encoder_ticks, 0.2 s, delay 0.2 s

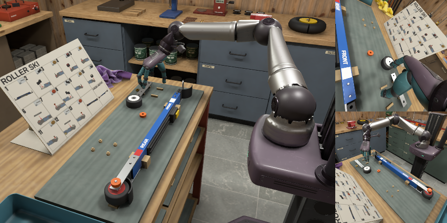R joints 71 72 79 74 -41 59 -52, 591 -223 105, 0 0 -100, 73 68 0, 82, tips 15 -1 124, 24 95 127, 6 96 125, -10 40 66, -21 39 59. Torso joints 680. Base. Camera 176 784 676, 27 -79 -55, -94 -33 1
2854,2863,2943,2892,1583,2718,1462,82,15,-1,124,24,95,127,6,96,125,-10,40,66,-21,39,59,680,0,0,2048

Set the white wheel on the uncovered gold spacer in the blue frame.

2723,2876,2894,2842,1557,2646,1548,82,15,-2,124,24,99,126,6,95,124,-10,40,66,-21,39,60,680,0,0,2048
